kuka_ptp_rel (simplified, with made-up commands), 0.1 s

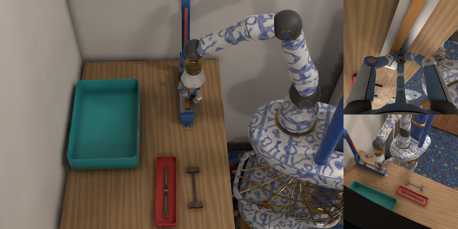R joints -13 15 -3 109 2 56 172, 466 74 91, 0 1 -100, -96 -28 -1, 19, tips 0 -17 146, 15 9 146, -15 8 146. Torso joints 398. Camera 159 1132 1448, 21 -56 -80, -94 -33 -2

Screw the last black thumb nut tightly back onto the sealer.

PTP_REL {A1 0.33, A2 -0.27, A3 0.61, A4 0.35, A5 -0.32, A6 -0.55, A7 -3.83}
GRIP(19.8)
